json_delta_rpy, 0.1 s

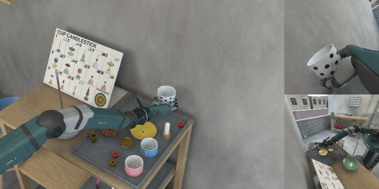R 902 256 128, 60 77 -22, 79 -61 1, 63, tips 15 10 124, 21 92 127, 4 85 125. Base. Camera 332 -766 1121, 31 70 -64, 92 -38 3

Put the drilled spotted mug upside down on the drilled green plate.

{"arm": {"position": {"x": -7.0, "y": 3.5, "z": 17.7}, "rotation": {"roll": -2.7, "pitch": -1.2, "yaw": 1.2}, "grip": 0.50}}
